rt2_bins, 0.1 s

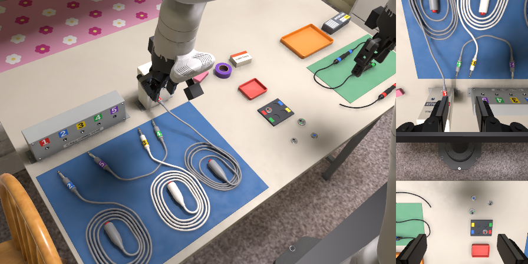R 375 23 259, 0 0 -100, 0 100 0, 85. L 597 452 211, 18 0 -98, -1 100 0, 36. Camera 164 763 776, 42 -43 -80, -60 -79 11

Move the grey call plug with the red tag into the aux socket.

0 128 128 128 128 128 128 0 139 119 120 128 125 128 158
